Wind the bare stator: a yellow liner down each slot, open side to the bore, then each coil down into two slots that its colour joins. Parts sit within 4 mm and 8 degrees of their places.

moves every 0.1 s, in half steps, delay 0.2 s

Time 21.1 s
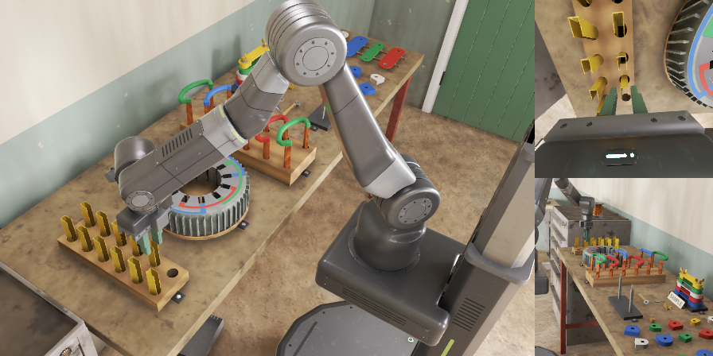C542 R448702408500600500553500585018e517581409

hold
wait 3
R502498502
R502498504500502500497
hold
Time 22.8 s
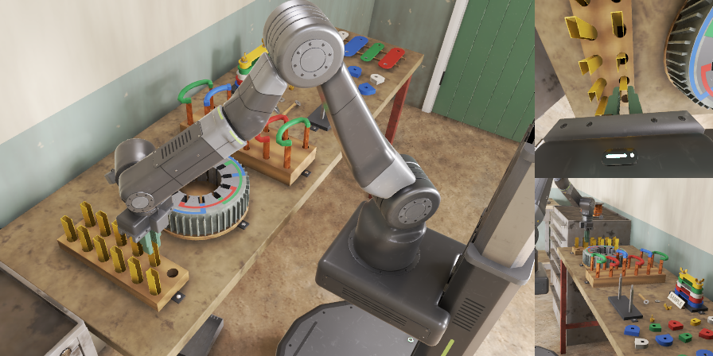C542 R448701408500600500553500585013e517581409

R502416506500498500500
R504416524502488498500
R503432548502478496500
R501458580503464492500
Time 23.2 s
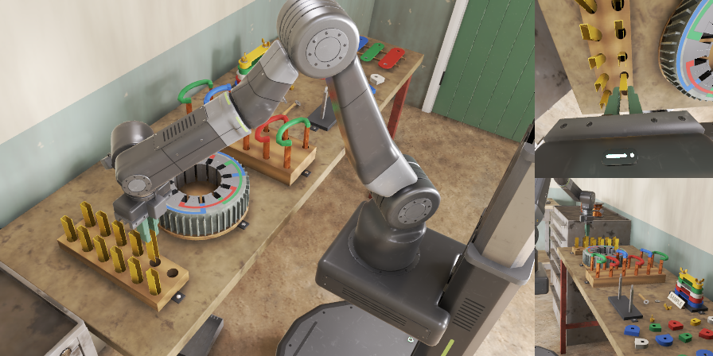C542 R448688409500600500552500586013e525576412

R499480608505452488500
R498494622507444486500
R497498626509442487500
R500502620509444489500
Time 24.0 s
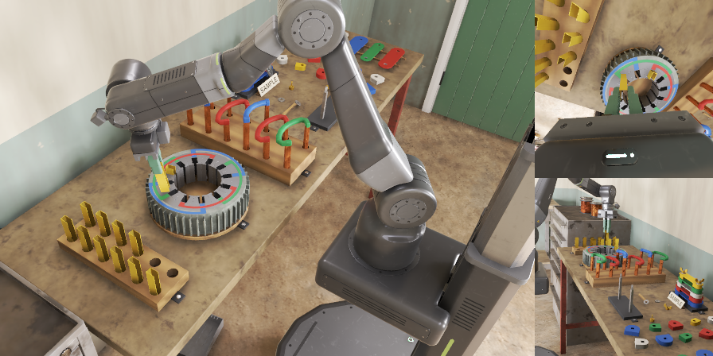C542 R447680452511599513485489598013e519578427

hold
R502500500
hold
hold
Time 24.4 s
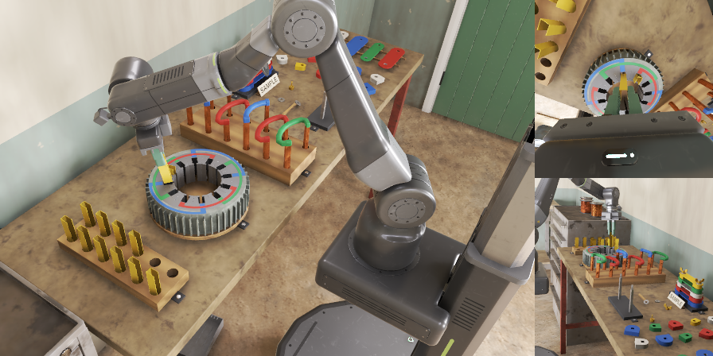C542 R447682456511598516478487597013e518579428

R502502500
R500506500
R498506498
R498502496498500502500
R504502500492498505500
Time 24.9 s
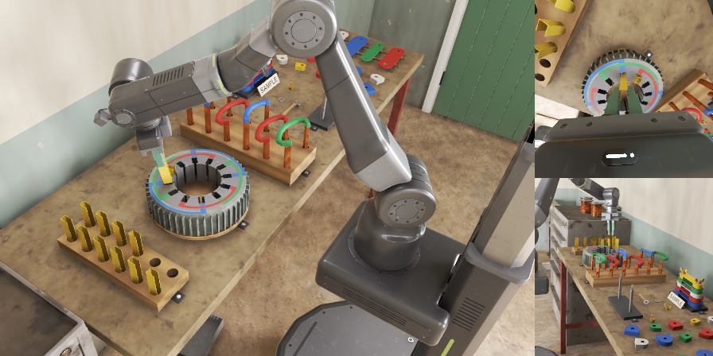C542 R446683456511598516478487597013e517580428

R508506507487498509500
R508504507489500507500
hold
hold
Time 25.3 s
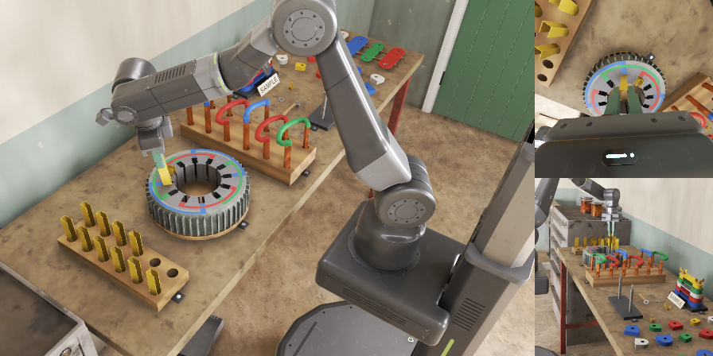C542 R447684457507599510478492597013e519578429

hold
hold
R508510507491500507500
R511524513483498513500
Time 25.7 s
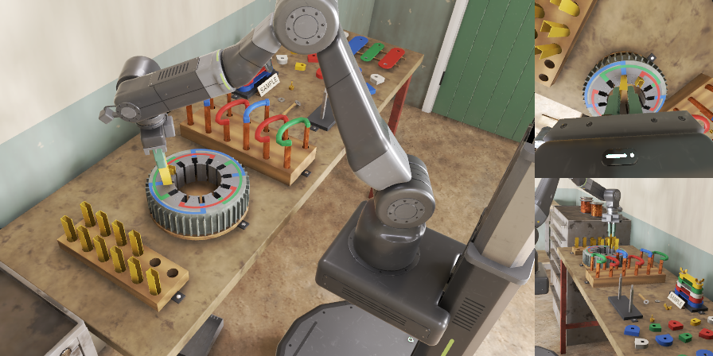C542 R447684457507599509478493597013e519578429

R511542513485498509500
R508554507492500503500
R504556502
R502546500
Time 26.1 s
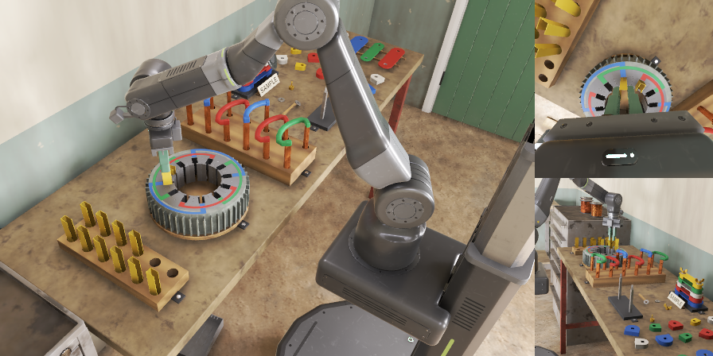C542 R448693459500600500478501598013e518579433

R502530500
R504516500500500502511
hold
hold
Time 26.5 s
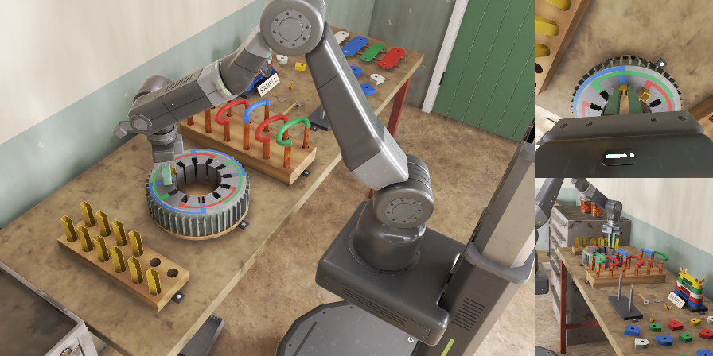C542 R448700459500600499478501598013e514582434

hold
hold
hold
R502486500
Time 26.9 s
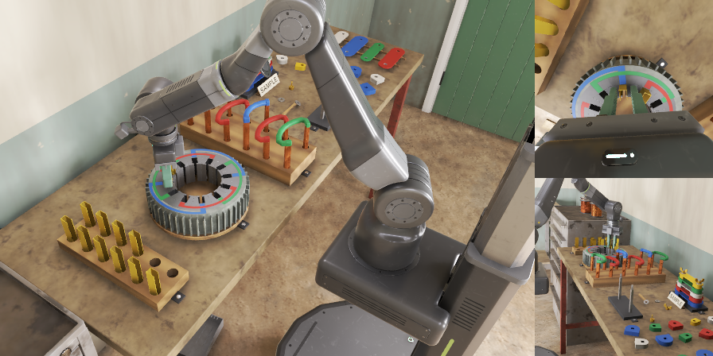C542 R448701459500600499478501598024e514582434

R500472498
R500458494500502500500
R499456488500506500500
R494468466500518500500
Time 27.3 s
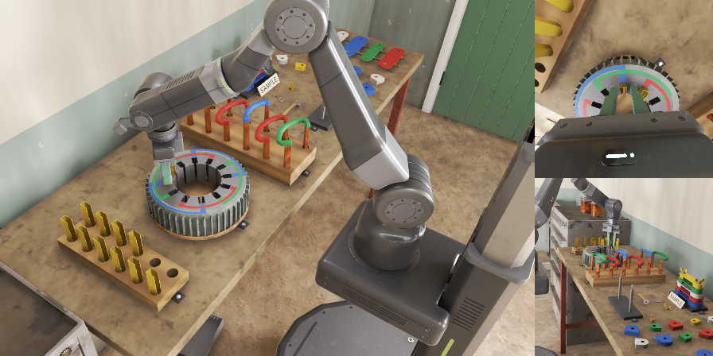C542 R448695458500600499479501598024e517580433

R488486441500530500500
R480496414500544498500
R475498396500554500500
R474500386500558500500
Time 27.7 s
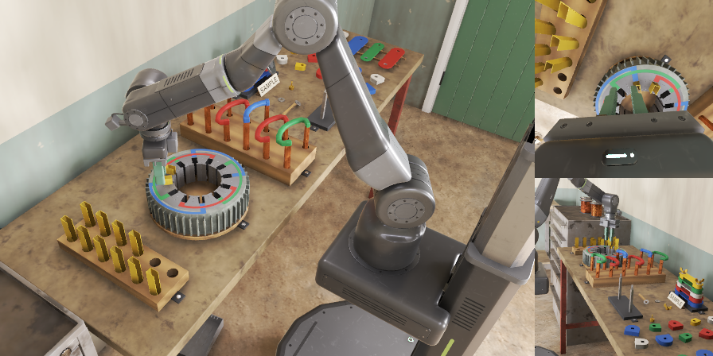C542 R445691447500600500500500600024e518579427

R476500386500558500500
R479500400500552500500
R484500419500542500500
R490508447498528502500
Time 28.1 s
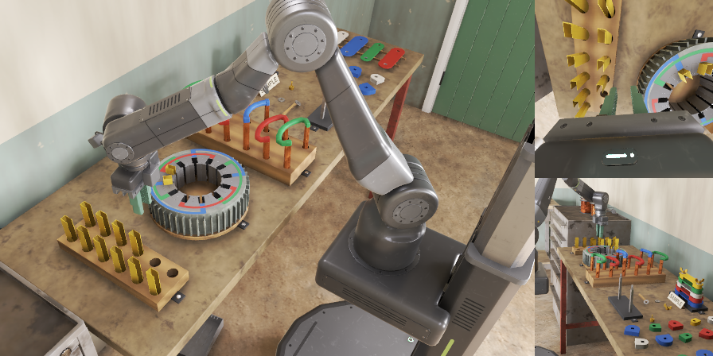C542 R439692423500600501540499592024e516581417

R494520472498516502500
R499534490
R502542496500502500494
R504536500500500500500
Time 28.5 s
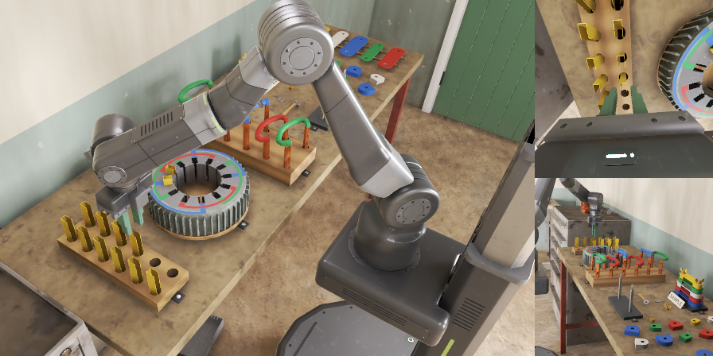C542 R437696415500600500553500585024e513583413

R502522502
R502510502
hold
hold
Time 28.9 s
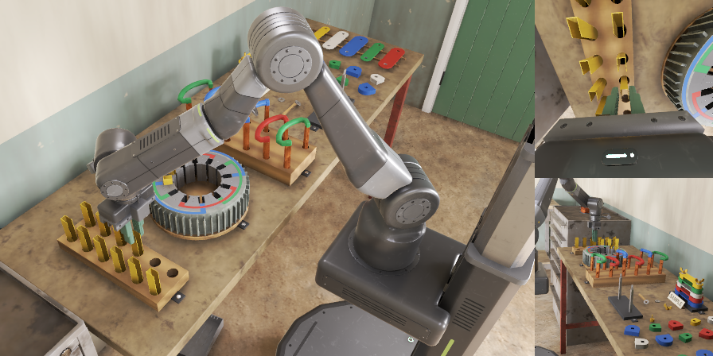C542 R437702415500600500553500585018e510586412

hold
hold
hold
R502498500500500500497
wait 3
R504498500500500500497
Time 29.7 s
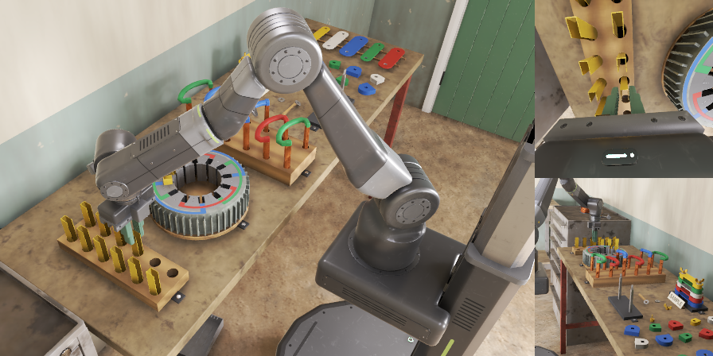C542 R437702415500600500553500585015e510586412

hold
R502498500500500500497
hold
R502492502
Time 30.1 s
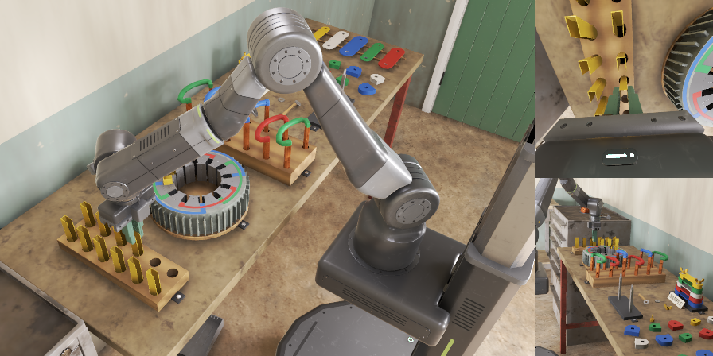C542 R437702415500600500553500585013e510586412

R502478502
R502454500
R504428500
R507416509500490500500
R514420523500474496500
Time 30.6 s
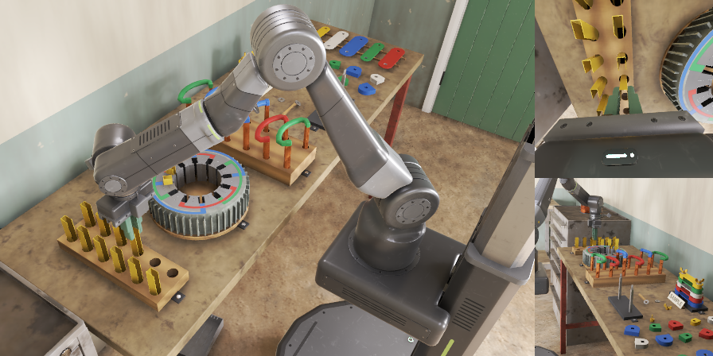C542 R437695415500600500553500585013e514582413

R523442542503452492500
R534468562505428490500
R541486579509410489500
R542494587511402489500
